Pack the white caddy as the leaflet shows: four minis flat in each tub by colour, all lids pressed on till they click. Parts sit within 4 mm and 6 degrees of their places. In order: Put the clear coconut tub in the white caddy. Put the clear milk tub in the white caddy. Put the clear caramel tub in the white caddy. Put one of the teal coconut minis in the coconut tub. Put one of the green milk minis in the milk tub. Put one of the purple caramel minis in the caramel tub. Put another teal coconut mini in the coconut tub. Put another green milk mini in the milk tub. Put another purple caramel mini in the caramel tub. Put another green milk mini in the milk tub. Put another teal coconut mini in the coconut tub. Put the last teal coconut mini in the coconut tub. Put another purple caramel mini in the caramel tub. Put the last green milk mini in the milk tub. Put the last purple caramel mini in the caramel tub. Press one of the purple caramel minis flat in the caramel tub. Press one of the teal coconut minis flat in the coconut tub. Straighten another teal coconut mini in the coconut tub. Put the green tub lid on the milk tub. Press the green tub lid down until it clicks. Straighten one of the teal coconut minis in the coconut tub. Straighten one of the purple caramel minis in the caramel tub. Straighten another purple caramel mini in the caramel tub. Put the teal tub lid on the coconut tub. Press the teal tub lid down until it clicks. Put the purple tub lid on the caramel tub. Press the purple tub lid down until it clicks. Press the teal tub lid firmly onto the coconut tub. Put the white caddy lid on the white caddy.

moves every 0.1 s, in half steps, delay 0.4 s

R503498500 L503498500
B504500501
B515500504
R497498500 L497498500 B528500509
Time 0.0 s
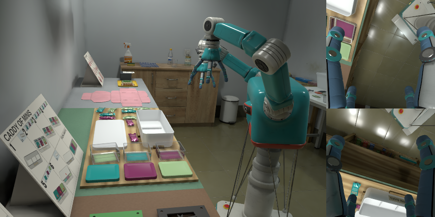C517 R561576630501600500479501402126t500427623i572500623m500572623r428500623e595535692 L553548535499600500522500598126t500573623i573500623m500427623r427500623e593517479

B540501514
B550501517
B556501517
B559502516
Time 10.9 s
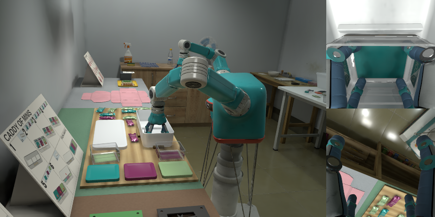C517 R538580718500600500489500401126t500427623i572500623m500572623r428500623e604547743 L500623542500600500557500582081t500548624i547500625m500454626r452500625e531536486

Lr457500483
hold
hold
hold
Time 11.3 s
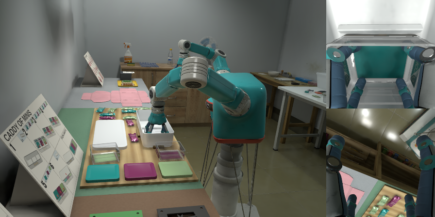C517 R538580718500600500489500401126t500427623i572500623m500572623r428500623e604547743 L500623543500600500557500582081t500548624i547500625m500454626r452500625e531536486

hold
hold
hold
hold
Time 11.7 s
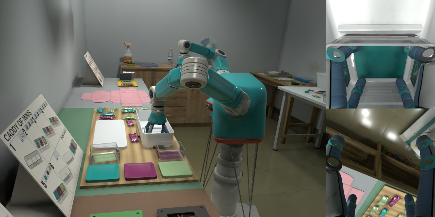C517 R538580718500600500489500401126t500427623i572500623m500572623r428500623e604547743 L500623543500600500557500582081t500548624i547500625m500454626r453500625e531536486

Lm500454482
Li546500482
hold
hold
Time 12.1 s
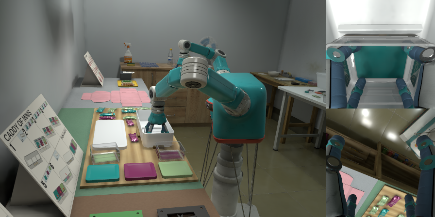C517 R538580718500600500489500401126t500427623i572500623m500572623r428500623e604547743 L500623543500600500557500582081t500548624i547500625m500454626r453500625e531536486

Li545500482
hold
hold
hold
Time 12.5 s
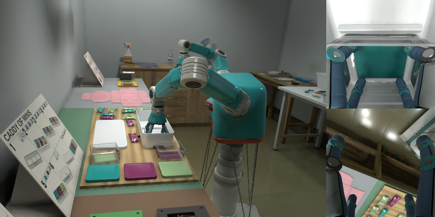C517 R538580718500600500489500401126t500427623i572500623m500572623r428500623e604547743 L500623543500600500557500582081t500548624i547500626m500454626r453500625e531536486

hold
Li544500482
hold
hold
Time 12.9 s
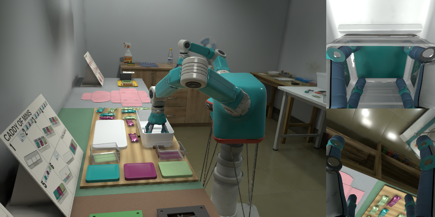C517 R538580718500600500489500401126t500427623i572500623m500572623r428500623e604547743 L500623543500600500557500582081t500548624i547500626m500454626r453500625e531536486

hold
hold
hold
Lt500500499i508500497m500491497r492500497
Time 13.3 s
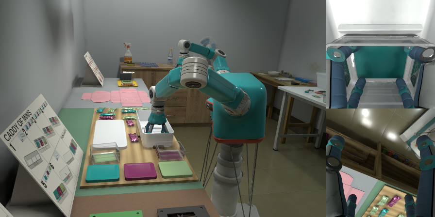C517 R538580718500600500489500401126t500427623i572500623m500572623r428500623e604547743 L500623543500600500557500582081t500548624i547500626m500454626r453500625e531536486

L500496500t500491500i498500498m500502498r503500498
L500494500t500490500i494500498m500506498r506500498
L500490500t500496499i495500498m500505498
L499466496t500487497i480500495m500521495r521500496
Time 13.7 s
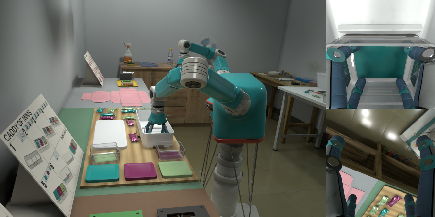C517 R538580718500600500489500401126t500427623i572500623m500572623r428500623e604547743 L500623543500600500557500582081t500548624i547500626m500454626r453500625e531536486

L494438492t500479493i467500488m500533488r533500489
L482424482t500475492i466500486m500534486r535500486
L465424467t500505502i509500503m500490503r492500502
L441436446499496499500i521500508m500479508e517494489
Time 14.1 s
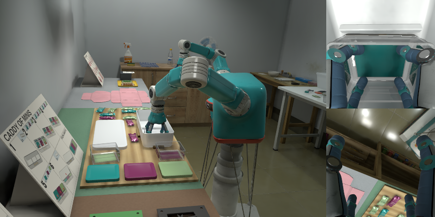C517 R538580718500600500489500401126t500427623i572500623m500572623r428500623e604547743 L499621543500600500557500582066t500540623i540500623m500460623r458500623e531535486

L418450426500490500500r477500509e506502494
L405472414500488500500e492512500
L402492408499488499500e477518508
L398500407497490500500e465522518
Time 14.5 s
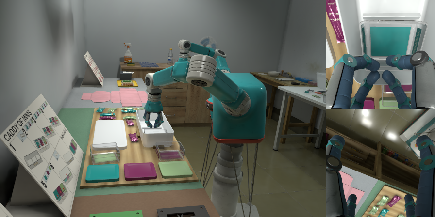C517 R538580718500600500489500401126t500427623i572500623m500572623r428500623e604547743 L493606537500600500557500582029t500525620i517500617m500483618r482500618e536533482

L398502407499490501500e458526525
L405512411499490501500
L412524418499490501500
L435538441
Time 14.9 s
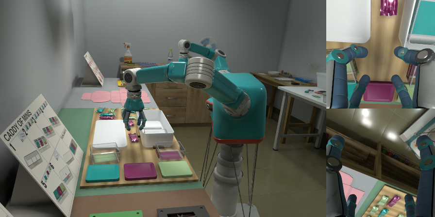C517 R538580718500600500489500401126t500427623i572500623m500572623r428500623e604547743 L472601519501600500549499587057t500536623i535500623m500465623r465500623e535535482

L463546466499498501500
L484532484
L496510496
hold
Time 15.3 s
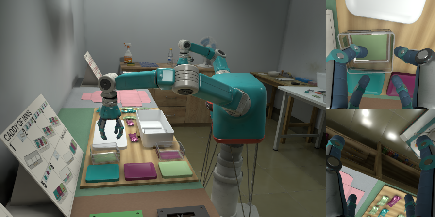C517 R538580718500600500489500401126t500427623i572500623m500572623r428500623e604547743 L451605501501600501543499590057t500536623i535500623m500465623r465500623e524543490

hold
L499522501500498503500
L497548503500496503500
L500556503
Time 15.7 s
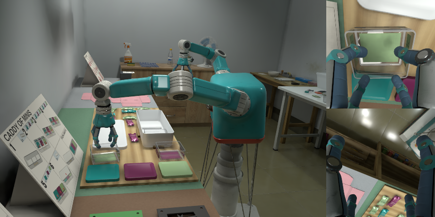C517 R538580718500600500489500401126t500427623i572500623m500572623r428500623e604547743 L448611498501600500543500590057t500536623i535500623m500465623r465500623e519549492

L501550501
L503528500
L501506501
L501498501
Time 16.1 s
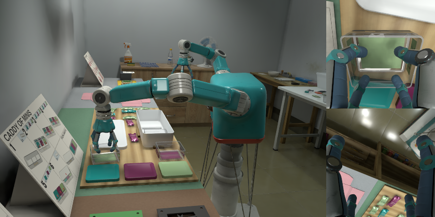C517 R538580718500600500489500401126t500427623i572500623m500572623r428500623e604547743 L447618498499600500541500591057t500536623i535500623m500465623r465500623e519551492

hold
Lt500504500i505500500m500495500r496500500
L501496499t500512500i513500500m500487500r487500500
L501494499t500520500i521500500m500479500r479500500
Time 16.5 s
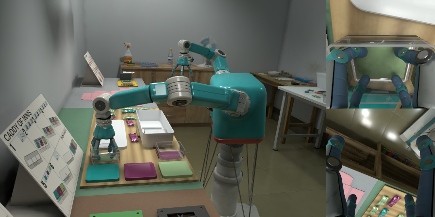C517 R538580718500600500489500401126t500427623i572500623m500572623r428500623e604547743 L447624498499600500541500591057t500536623i535500623m500465623r465500623e518554492

Lt500517500
L501494501t500512499i516500499m500483499
L501492501t500513499i518500498m500481498r486500498
Lt500514498i520500497m500479497r484500497
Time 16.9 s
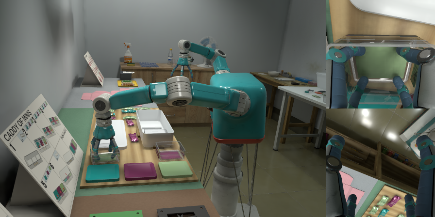C517 R538580718500600500489500401126t500427623i572500623m500572623r428500623e604547743 L447624498499600500541500591071t500543623i541500623m500459623r458500624e518554492

L501494499t500516498i522500497m500477497r482500497
Lt500518497i524500495m500474495r480500496
L501494499t500520497i526500495m500472495r478500496
L501490501t500521496i528500494m500470493r476500495
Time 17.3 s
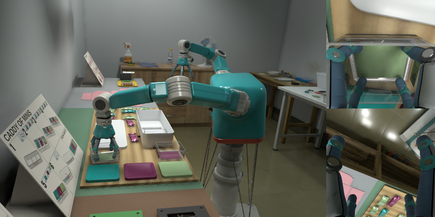C517 R538580718500600500489500401126t500427623i572500623m500572623r428500623e604547743 L447623499499600500541500591077t500547624i545500625m500456625r454500625e518554492

L503466503t500523495i529500493m500468492r474500494
L504442507t500524494i531500491m500467490r473500493
L510424518t500527493i532500490m500465489r471500492e513458504
L516422533500496500500t500529493i534500489m500463488r469500491e513452507
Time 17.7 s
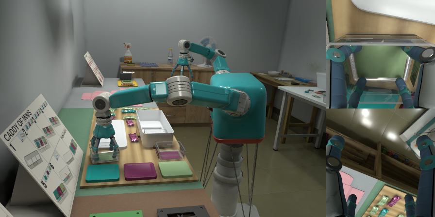C517 R538580718500600500489500401126t500427623i572500623m500572623r428500623e604547743 L447622498499600500541500591079t500548624i546500625m500455625r454500625e518554491

L524430552500472500500t500531492i536500488m500460487r468500490
L531442571500444500500t500532491i538500487m500458486r466500489
L537460582500426500500t500533490i539500486m500456484r464500488
L540478588500418500500t500534489i541500484m500455483r462500487
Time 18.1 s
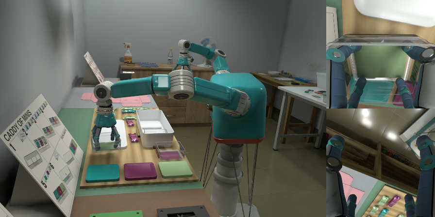C517 R538580718500600500489500401126t500427623i572500623m500572623r428500623e604547743 L448610501499600500541500591079t500548624i546500625m500455625r453500625e520548492

L540490588501416499500i542500484r461500486e508462523
L537496585503416500500r459500485e506466525
L535496581500416500500m500455483r458500484e501482518
L535496578500414500500e499484521
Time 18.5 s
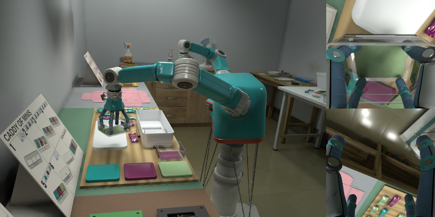C517 R538580718500600500489500401126t500427623i572500623m500572623r428500623e604547743 L456600517499600500499500600080t500549624i547500625m500455625r453500625e524538493

L533498575501414501500i543500484m500454483e500474531
L533496575500416500500r457500484e499478533
L534496574501416499500e494484531
L535498575501414499500i543500483m500454482
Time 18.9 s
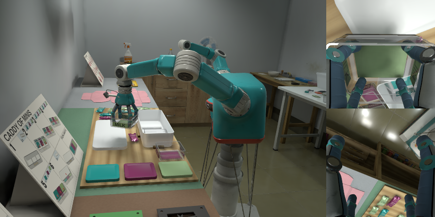C517 R538580718500600500489500401126t500427623i572500623m500572623r428500623e604547743 L464599535499600500439500580080t500549624i547500625m500455625r453500625e525532498

L534496576500416500500r457500483
L535496581500416500500
L538496586501418501500i544500483m500454482e499482552
L541498589501422501500
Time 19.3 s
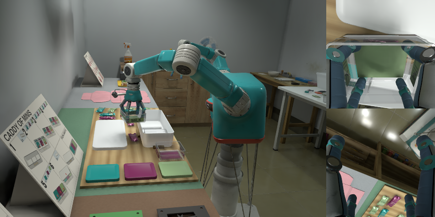C517 R538580718500600500489500401126t500427623i572500623m500572623r428500623e604547743 L472599552500600500404500527081t500549624i547500625m500454625r453500625e525527505

L547500600500426500500
L548502607500426500500m500453482
L538508589501432499500
L527512561501444499500r456500483
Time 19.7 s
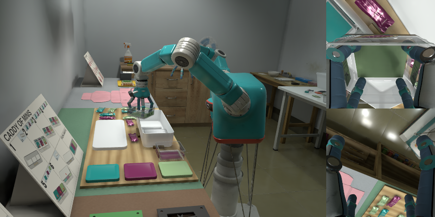C517 R538580718500600500489500401126t500427623i572500623m500572623r428500623e604547743 L480599570499600500406499466081t500549624i547500625m500454625r452500625e525522516

L516510530500468500500
L506502508501490501500
hold
Li544500483
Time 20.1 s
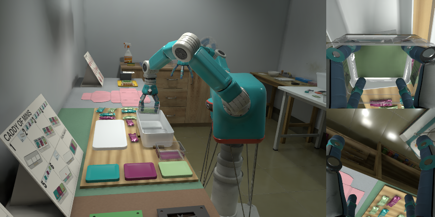C517 R538580718500600500489500401126t500427623i572500623m500572623r428500623e604547743 L489601590500600500436500423082t500549624i547500625m500453626r452500625e526517534

hold
Lm500455482
hold
hold
